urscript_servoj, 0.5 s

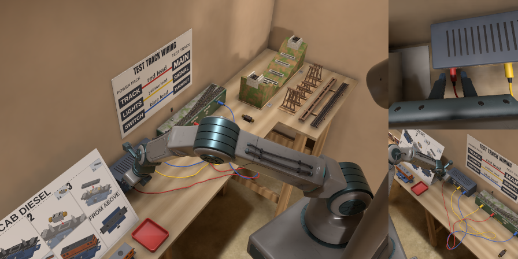R joints -55 59 -31 90 69 21 -35, 613 362 53, 38 20 -90, 28 -95 -9, 30. Torso joints 578. Camera -186 676 1104, 58 -43 -69, -59 -80 0
servoj([-0.9538, 1.0328, -0.5347, 1.5741, 1.2021, 0.3604, -0.6064])
rq_move(185)
set_torso([0.578])

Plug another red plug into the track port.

servoj([-1.0212, 0.8311, -0.5681, 1.7827, 1.1509, 0.3448, -0.6139])
rq_move(116)
